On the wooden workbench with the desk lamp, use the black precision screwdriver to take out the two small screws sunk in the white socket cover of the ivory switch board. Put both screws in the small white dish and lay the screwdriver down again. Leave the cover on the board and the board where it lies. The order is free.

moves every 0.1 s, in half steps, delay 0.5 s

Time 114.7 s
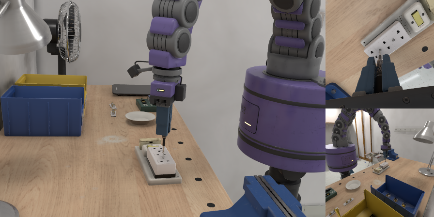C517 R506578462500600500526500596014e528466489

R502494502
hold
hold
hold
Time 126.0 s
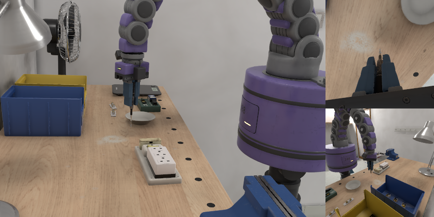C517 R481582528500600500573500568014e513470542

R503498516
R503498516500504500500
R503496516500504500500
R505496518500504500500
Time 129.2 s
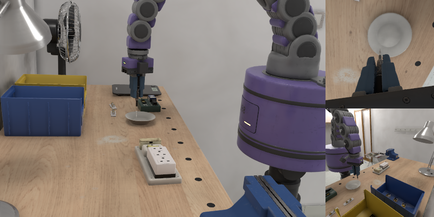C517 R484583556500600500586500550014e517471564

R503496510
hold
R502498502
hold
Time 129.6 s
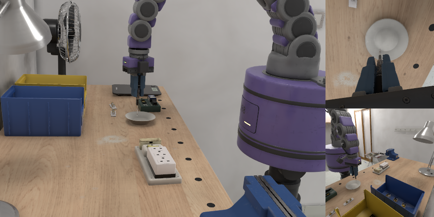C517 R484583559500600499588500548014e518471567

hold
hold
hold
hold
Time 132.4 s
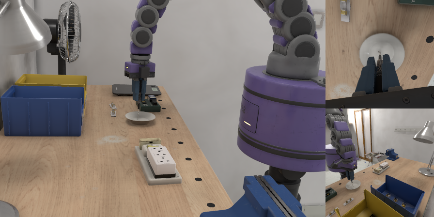C517 R485589567500600499588501547014e517477572

R504478506
R504458502
R502448496
R500450492
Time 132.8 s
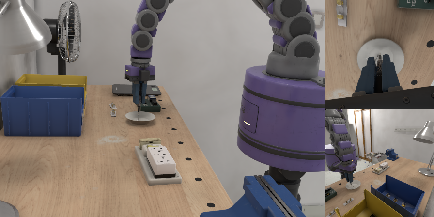C517 R486593569500600499588501547014e517479574

R498466492
R502486496
hold
hold
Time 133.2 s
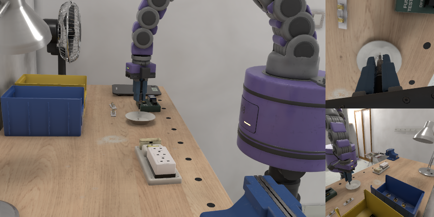C517 R486587570500600499588501547014e519474575

hold
R502496498502502500500
R502492496502512500500
R505488490500526500500
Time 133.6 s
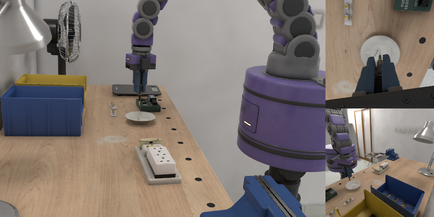C517 R486582569500600499588501547014e521471574

R507482484500548500500
R509476476500568500500
R512472463500588500500
R517472451498602500500
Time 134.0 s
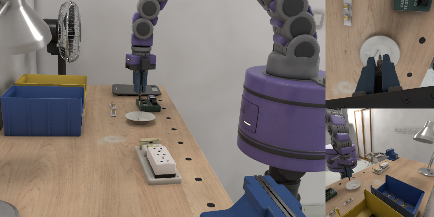C517 R486582569500600500590500543014e520471573

R520478435498602500500
R519486419498598500500
R520492403500598500500
R524496389500602498500
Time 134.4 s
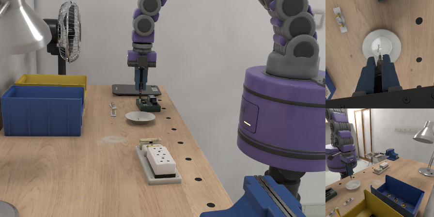C517 R487578564500600500600500496014e521465568

R526498387498600500500
R524498391498596500500
R522498389498596500500e517502381
R523498385498600500500
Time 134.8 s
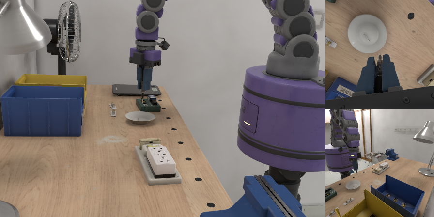C517 R491575548500600500570501429014e520460550

R522498387498598500500
R520498393498596500500
R518500391498598500500
R520500389498600500500
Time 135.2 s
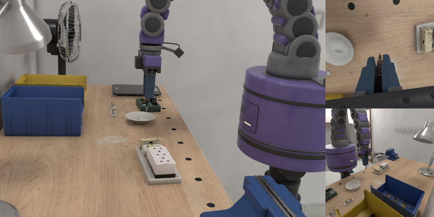C517 R496575524500600501504501400014e523459525

R522498393498598500500
R518498401498596500500
R515502415498598500500
R512504431498598500500
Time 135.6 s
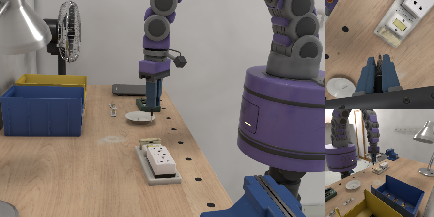C517 R499575501500600501436500424014e531462500

R511506453498590500500
R506504468498580500500
R503504484498560500500
R502502494498540500500
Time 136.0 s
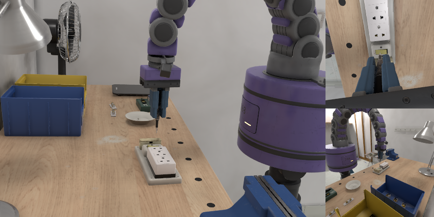C517 R503576479500600501401500487014e541467482

R502498498498520500500
hold
hold
R502498504
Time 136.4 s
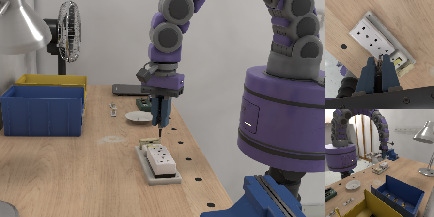C517 R504578471500600500410500543014e544471477

hold
R502504504
R500512506
R500518506
R500516504500502502500
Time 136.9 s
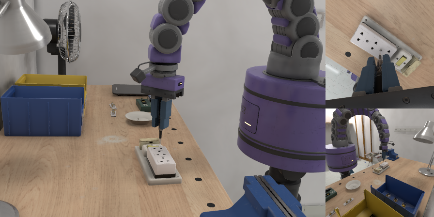C517 R504578471500600499414501551014e544471477

R502508502
hold
hold
hold
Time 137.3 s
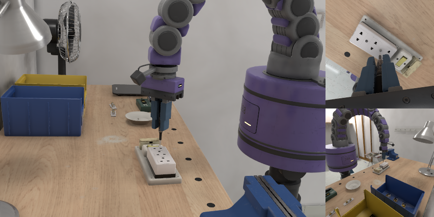C517 R504580471501600500414501551014e542473477

hold
R502498504
R502498506
hold
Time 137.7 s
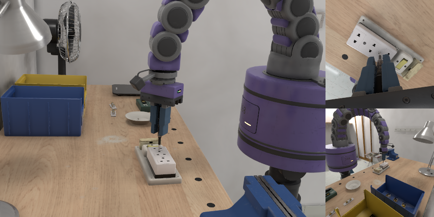C517 R504582471500600500414500552014e542474477

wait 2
R502498500
R504500498
R504506498
R502510500
R502506502
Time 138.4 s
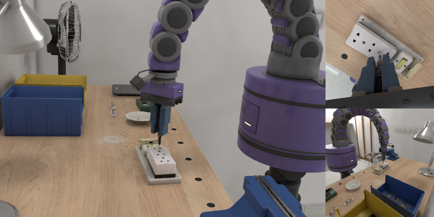C517 R504583471500600500414500552014e542474477

hold
hold
R502508502
R502510502500496500500
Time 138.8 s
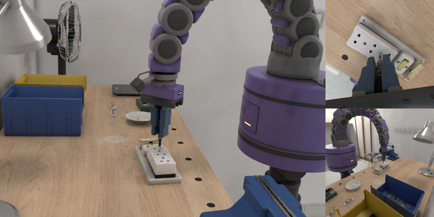C517 R504584471500600500414500552014e542475477

R502510502500478500500
R502510502500460500500
R504510502500444500500
R504510502500436500500
R506510502500430500500
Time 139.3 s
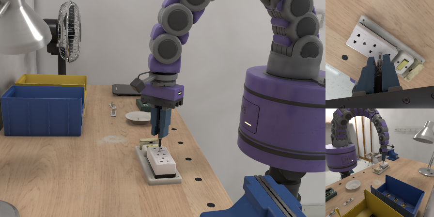C517 R504584471500600500414500552014e542475477

R506510502500426500500
R506510502500422500500
R504510502500416498500
R504510504500402498500
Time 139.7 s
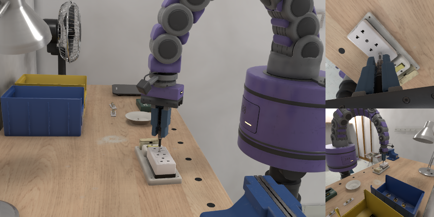C517 R504584471500600500402500522014e541475477

R504510504500392500500e490502501
R506510504500388500500
R504508504500386500500
R504508504500388498500
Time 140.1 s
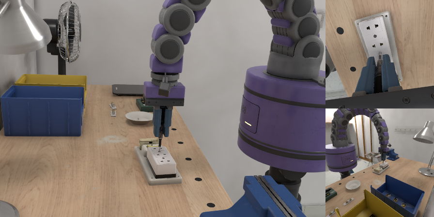C517 R505584471499600500405499468014e540473477

R502506506500388498500
R502506506500388500500
R502506506500388500500
R500504506500388500500
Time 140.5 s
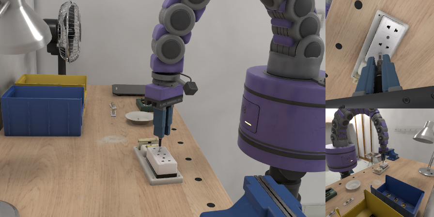C517 R505584471499600500455499411014e538471478

R500504504500386498500
R500504504500386500500
R498504504500388500500
R498504502502388500500
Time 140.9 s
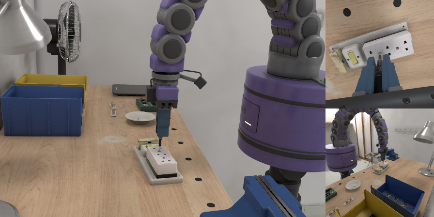C517 R505584472499600500536500407014e534469482

R498504502502388500500
R498504502500388502500
R498504500498388500500
R498504500500386500500
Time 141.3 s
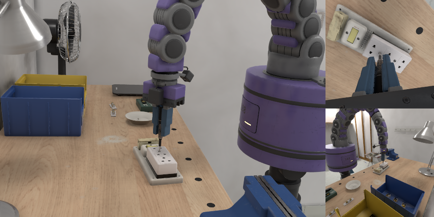C517 R505584473500600499593500464014e529468486

R498504500500390502500
R500504498500402502500
R500504500500420500500
R500496500500452500500
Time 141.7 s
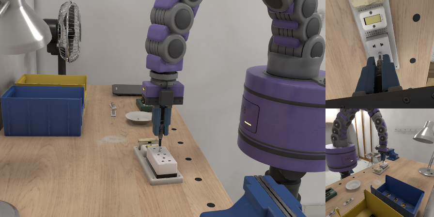C517 R504584473500600500590500544014e526468491

R500488502498488502500
R502484504498528502500
R504488504500562500500e509490484
R504492504500588500500e509494476
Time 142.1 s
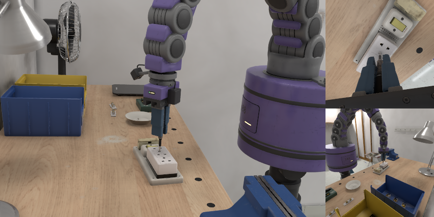C517 R504583472500600500536500593014e524469494

R504494504500604500500e509496478
R506494504500610500500
R506496504500610500500
R504496502500610500500
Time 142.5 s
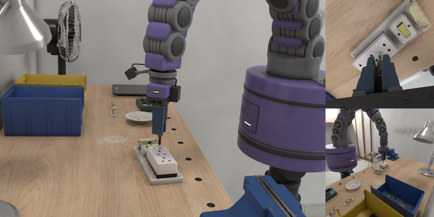C517 R504582472500600500538501593014e526467493

R504496502500610500500
R506498500500610500500
R506498500500610500500
R504496500500610500500
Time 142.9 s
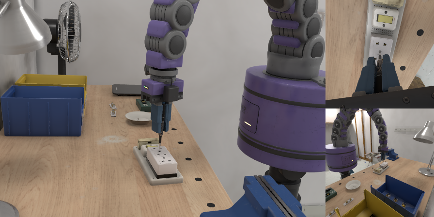C517 R504581473500600500592500540014e528466489

R504496500500610500500
R504496500500612500500
R504498498500612500500
R504498498500610500500
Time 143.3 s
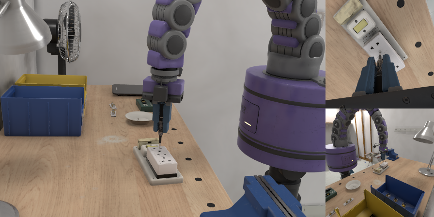C517 R505581473500600500591500459014e532467485

R504498498500610500500
R500496500498610500500
R498498500498612500500
R500498500500612500500
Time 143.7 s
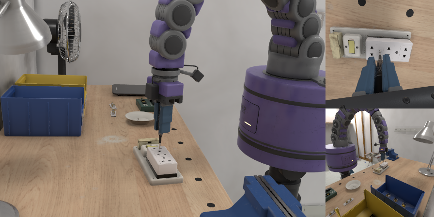C517 R505581472500600500531500405014e535468481

R500498498500610500500
R498496500500610500500
R496496500500612500500
R496496502500612500500
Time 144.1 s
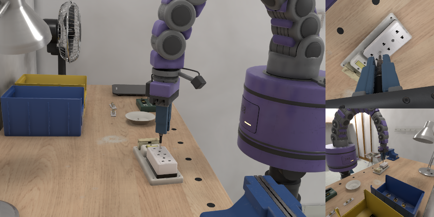C517 R505581471500600500451500413014e539470479

R498498504500610500500
R500498506500610500500
R500500506500610500500
R500500504500598500500
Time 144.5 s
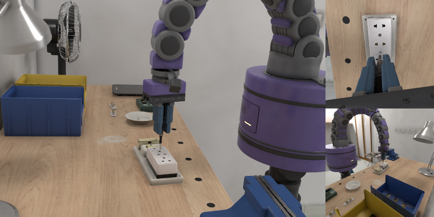C517 R505581471500600500403500477014e541472477

R498500506500578500500
R500498504500544502500
R502496502500516502500
hold
